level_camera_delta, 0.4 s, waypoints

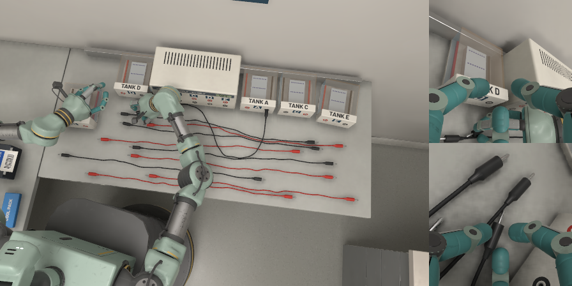R -295 1222 448, -57 81 14, -19 -29 94, 20, tips 0 -18 146, 15 9 146, -16 9 146. L -394 1052 462, 51 41 76, 41 -89 21, 26, tips 0 21 147, 18 -11 147, -18 -11 146. Base. Camera 1242, 0 97 25, 100 0 0

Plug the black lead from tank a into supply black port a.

R499503500500500500480t500508497i490494495m511494495 L500500500500500500501t500500500i501500499m499500500
